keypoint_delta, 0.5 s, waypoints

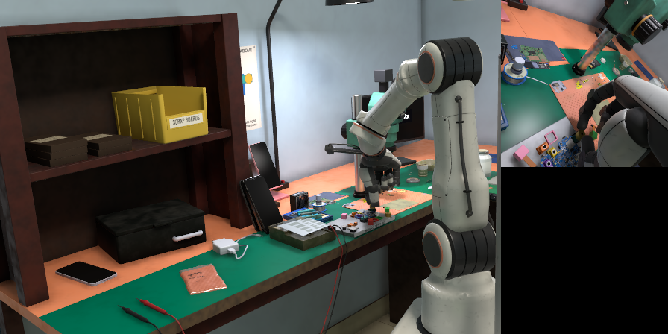R 317 528 1687, 4 100 4, 31 -5 95, 0, tips 16 53 156, 34 78 158, 9 63 99, -14 60 88, -31 57 79. Camera 560, -2 22 97, 100 8 0

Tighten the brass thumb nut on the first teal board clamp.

R500501500498500496501500504t510501498i492498497m500500500r500500500l500500500
